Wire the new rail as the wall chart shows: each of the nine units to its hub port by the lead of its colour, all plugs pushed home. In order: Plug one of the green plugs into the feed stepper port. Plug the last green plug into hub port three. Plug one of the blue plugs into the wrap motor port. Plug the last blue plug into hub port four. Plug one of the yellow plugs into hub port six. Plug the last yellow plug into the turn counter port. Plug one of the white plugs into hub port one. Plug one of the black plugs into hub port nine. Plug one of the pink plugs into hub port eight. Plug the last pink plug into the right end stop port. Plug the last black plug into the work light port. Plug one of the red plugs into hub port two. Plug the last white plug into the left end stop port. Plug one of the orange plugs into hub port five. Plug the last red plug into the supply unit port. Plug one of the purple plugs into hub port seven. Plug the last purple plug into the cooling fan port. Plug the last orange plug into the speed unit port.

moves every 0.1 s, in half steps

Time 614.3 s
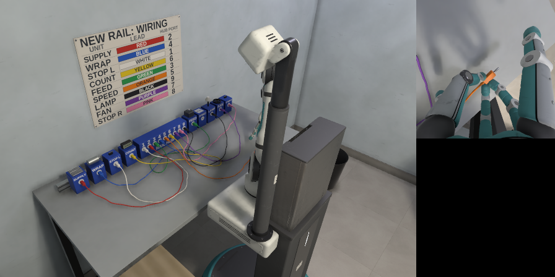C535 R581726590511599511557503418010t500488647i598468641m507511647r492511646l404469643e560603502

hold
R500496500i500501500r503496497
R492478502499494502500i498501501
R481460507499486504500i497501502
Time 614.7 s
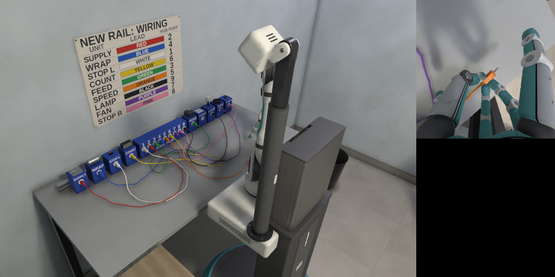C535 R580723590510599511560503420010t500488647i595469642m507511647r492511645l403469642e560603502

R468456512498474507500
R459460516497460511500
R452466522499450513500
R447472525501446514500t500508496m496492496r504495497
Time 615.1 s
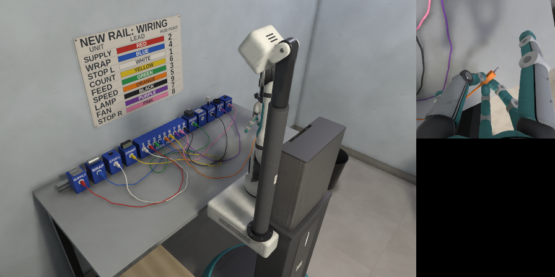C535 R570715595499599511582508443010t500488647i593470644m507511647r492511645l403469642e559602500

R438480525502442516500t500509495i501500499m496491495
R434484526504438517500
R432486527509438518500i500500499m495491495
R430490525511440518500i498500501
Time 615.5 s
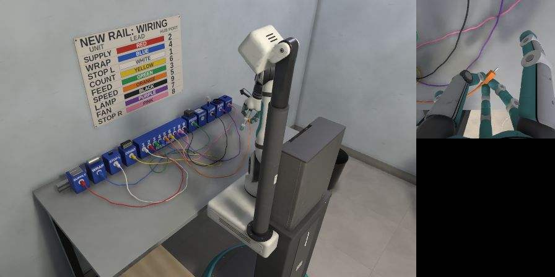C535 R554712601481598511597520486009t500488647i593470644m507510647r493511645l403469642e558604503

R424494525514440517500i497501501
R417498524516440517500
R407504525519442518500
R399510525521444518500
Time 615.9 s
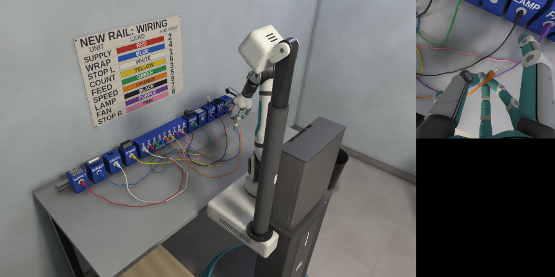C535 R534712606464593510589531533009t500488647i590471645m507510647r493511645l403469642e556606509

R395518526520452516500
R395524526517462512500
R409532524512476507500
R427534522505488505500
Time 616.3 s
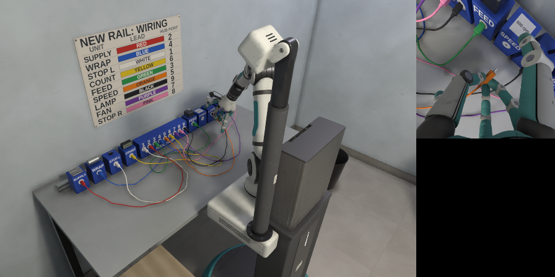C535 R512718612455589510576532557009t500488647i590471645m507510647r493511645l403469642e551610517

R449532521503494503500
R467526518
R484514510t500508495i499500501m496493495
Rt500506496m496494496r503496497
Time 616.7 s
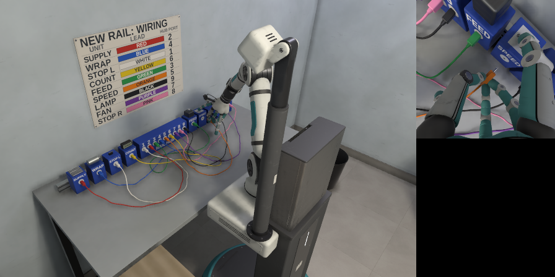C535 R506723616454588509574532559009t500488646i590471645m507510647r493511645l403469642e548614524

Rr502496498
hold
R502498500t500507497
hold
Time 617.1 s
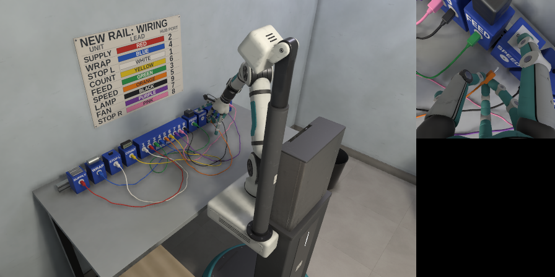C535 R506723616454588510574532559010t500488646i589471645m507511647r492511645l403469642e548614524

R499500502500500502500t500505497i501500499m498495497r502498498l497499498
R491502506t500504498i504499498m498496498r502499499l496498497
R488504509502502501500t500503498i507498496m499496498r501499499l495498496
R490506509i508497496l494498496
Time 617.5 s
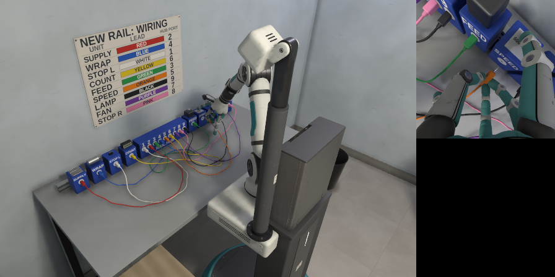C535 R504724617453588511575532558010t500487647i593470643m508511647r492511645l401467640e547615525

R493508506i507498496
R497512503i505498497l494498495
R498512500t500503499i504499497m499497499
Ri504499498l495499496
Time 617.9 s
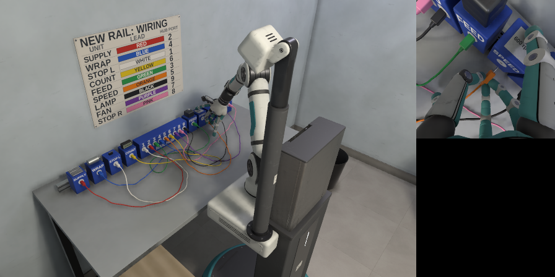C535 R503726618453588511575532558011t500487647i599468640m508511647r492511645l398467638e547616527

Ri503499498r500499500
Ri502499498
Ri503499498l495498496
Ri502499498
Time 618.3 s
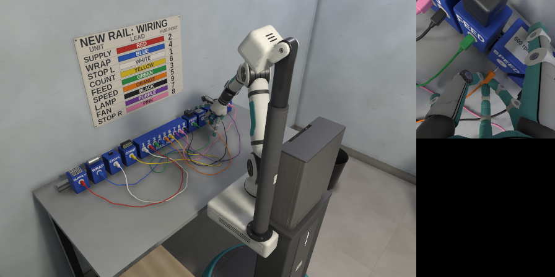C535 R503726618453588511575532558011t500487647i604466636m508511647r492512646l395466636e547616527

hold
Ri501500499
hold
hold
R497500503497502503500
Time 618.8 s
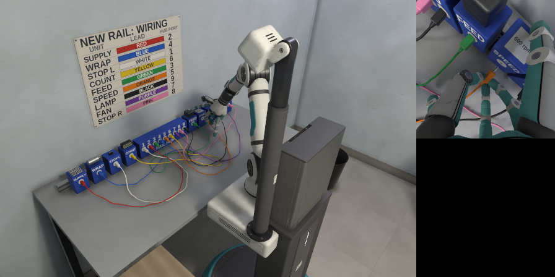C535 R503726618453588511575532558011t500487647i605466635m508511647r492512646l392465634e547616527

R492504508495504505500
R492502510
R492496508
R495492503500502500500l499500499
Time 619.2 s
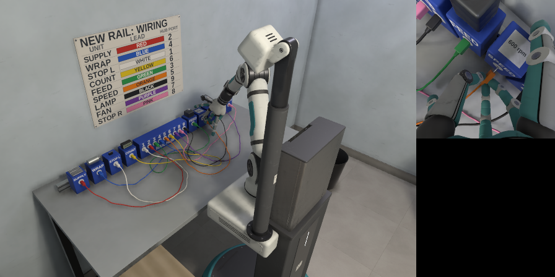C535 R501727620452587510575535556011t500487647i606466635m508511647r492512646l392465634e546618529

R498492500498502499500
R500488502498502499500r501499499
R499488502497502497500
R499488502
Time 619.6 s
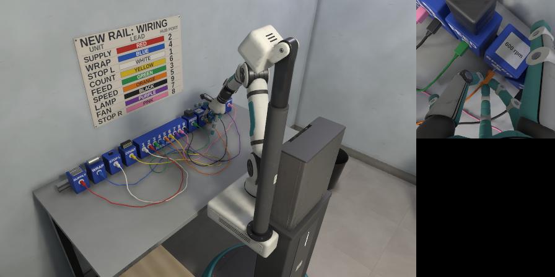C535 R501725621453588509576535554011t500487647i606466635m508511647r492511646l394466635e546618529

R499490502500502498500
hold
hold
R500498500500500500500
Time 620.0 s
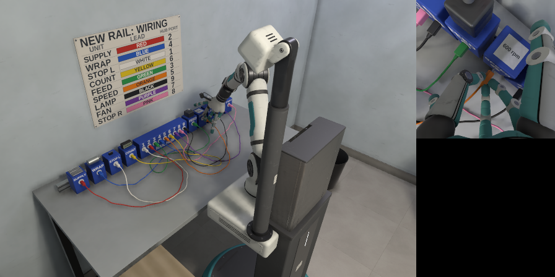C535 R501724621454588509577535553011t500487647i606466635m507511647r492512645l394466635e546618529

hold
Rt500505497m498495497r502497498
R500496500502494501500t500512493i499500501m494490493r506492495l498499498
R500496502503488503500t500520487i495501503m489483488r510486490l500500499
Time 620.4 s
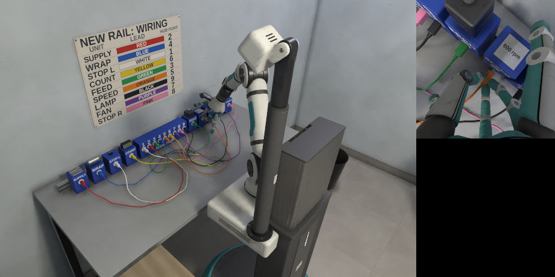C535 R501724621454589508577535554010t500488647i606466635m507511647r492511645l394466636e546618529

R499498502t500524483i494502504m487480485r513483487l502501501
R495498505i494502504l503501502
R491498506t500524483i494502504r512484488l502500501
R489498507i493502504m488481485
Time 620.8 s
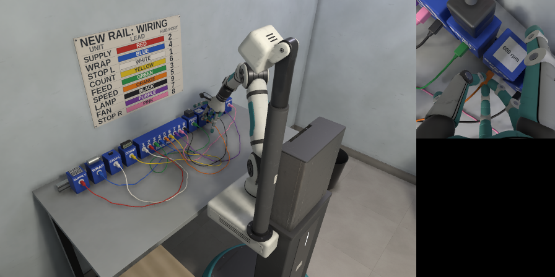C535 R500724622453588507574535558008t500489646i600468639m506510647r492510645l401468640e545619530

R491498506i493502504l498499499
R490496509i494502503
R488496511i495502503
R489498513
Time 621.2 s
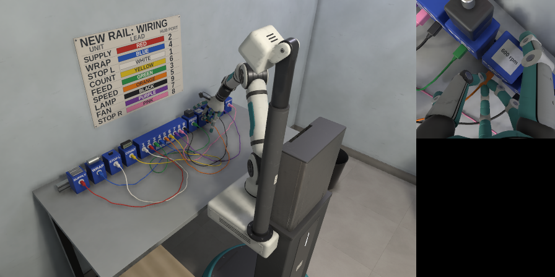C535 R499724622453588506574535557008t500489646i592470644m505510646r491510645l401468641e545620531

R488500511
R488496511
hold
R490498511
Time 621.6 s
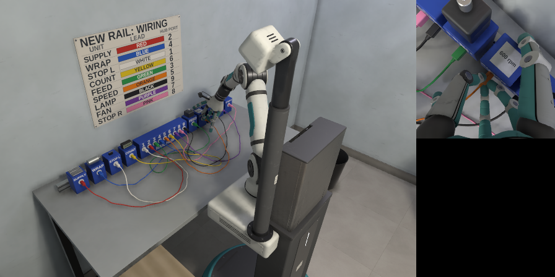C535 R498724623453588506574535558008t500489646i590471645m504511646r490510645l400467640e545621532

hold
hold
R498500500500500500500
hold
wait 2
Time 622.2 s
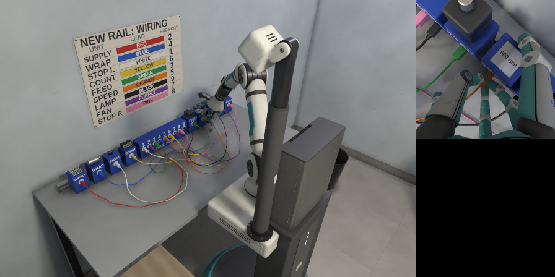C535 R499724623453588505574535558008t500489646i590471645m504511646r491510645l400467640e545621532

R500498498500500500500
hold
hold
R500498500
hold
R501498498
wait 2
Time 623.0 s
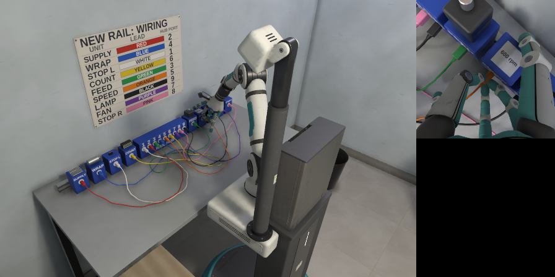C535 R499724623453588505574536558008t500489646i591471645m505510647r492510645l400467640e545620532

hold
R498498500t500515491i499500500m493488492r508490493
R494498508502500501500t500503499i499500500m499498499r501498499
R488498511t500499500i500500501m501500500r500501500
R490498511502502501500i501500500m501500500
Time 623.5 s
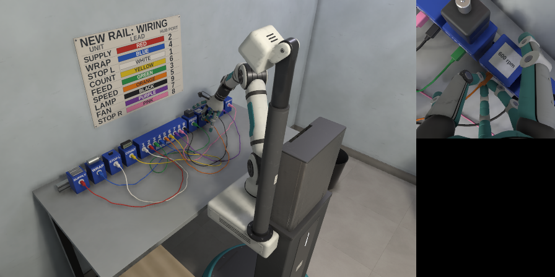C535 R498724624453588506573535558013t500487647i591471645m504512647r488513647l400467640e545621532

Rt500500499m502500500r502500499
Rt500500499m502501500r501499499
Rt500497499m504504500r499501499
Rt500496499m505504500r498502499
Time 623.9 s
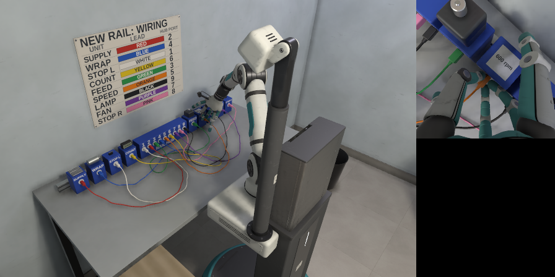C535 R497724625453588506574535558015t500485646i591471645m506513646r489514646l400467640e544621532

Rm505504500
Rt500499500m505504501
Rm506504502
hold
R500496500m507504503
R502490500r500499500
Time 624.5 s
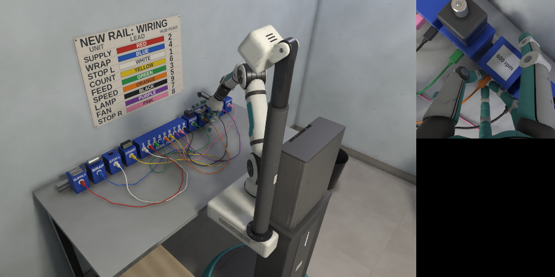C535 R497724624453588507574536557019t500483646i591471645m506515645r488515645l400467640e544621532

R505482497t500497501i509497495m511507503r499502501l495498496
R508472492i515495490m512506503r499503501l493498495
R511464485t500497501i515495489m511504502r498504501l490497492
R518456471500506498500i513496490r499502500l493498494
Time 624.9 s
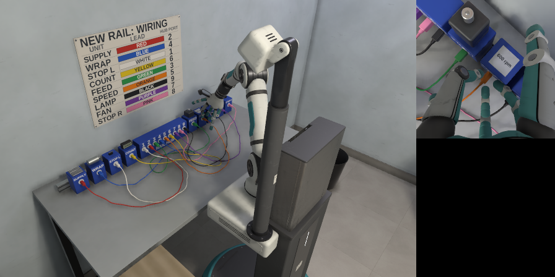C535 R499719623453588507574535557030t500480647i603467637m516520648r487518646l394465635e545618529

R520456454499516494500t500496500i509497493m503501500r498503500
R511460442496526493500m497499499r499501500l496499496
R501468438496532493500t500496500i502499498r499502500
R496476441496534493500t500497500m497500499
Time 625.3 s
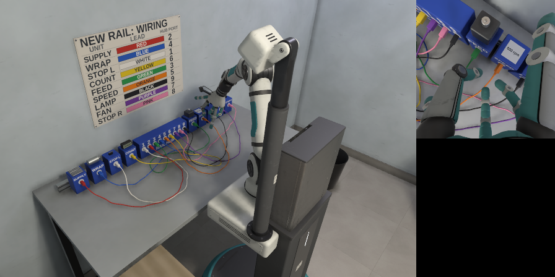C535 R501711612458590513585533542034t500476647i612464630m517521647r485520646l388464630e547609515

R493480444496534493500t500497500m499501499r499502500
R489484447497536495500t500496500i502499498m501503499r498502500
R488488449499536496500t500498500m501502500r499502500
R489492453499532496500t500496500i502499498m503504500r498503500
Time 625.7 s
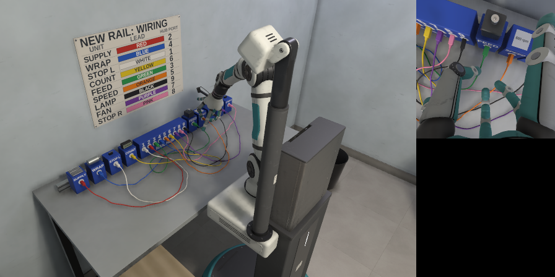C535 R499708602466592521593530520039t500473647i612464630m516522646r484522646l387463629e547603501

R491494461500528498500t500498500m501502500
R493494471500522498500t500495500m503504500r497504500
R495496481500514498500
hold
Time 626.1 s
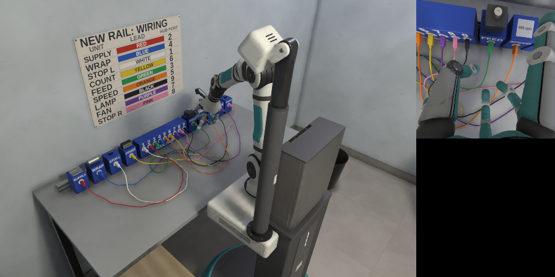C535 R497707594473592527596528501048t500468647i613463629m519526646r481526646l387463629e548601494

hold
hold
hold
hold
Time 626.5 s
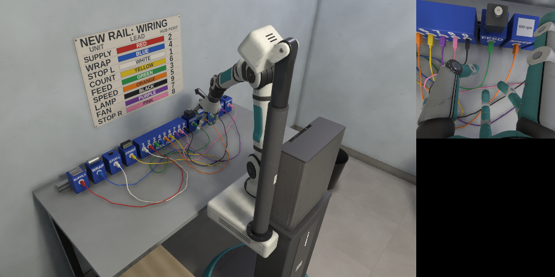C535 R497707594473592527596528500050t500467647i613463629m519527647r481527646l387463629e548601494

hold
hold
hold
hold
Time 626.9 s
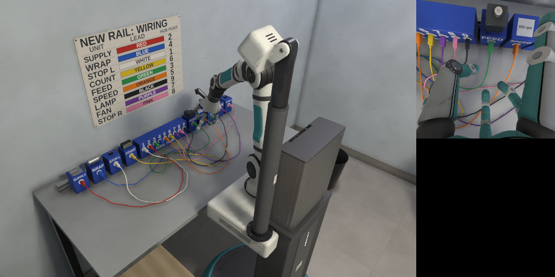C535 R497707594473592527596528500050t500467647i613463629m519527647r481527646l387463629e548601494

hold
hold
hold
hold
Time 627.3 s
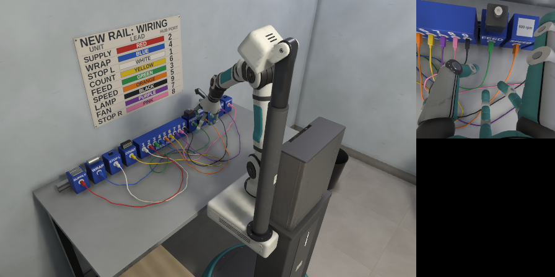C535 R497707594473592527596528500050t500467647i613463629m519527647r481527646l387463629e548601494

done
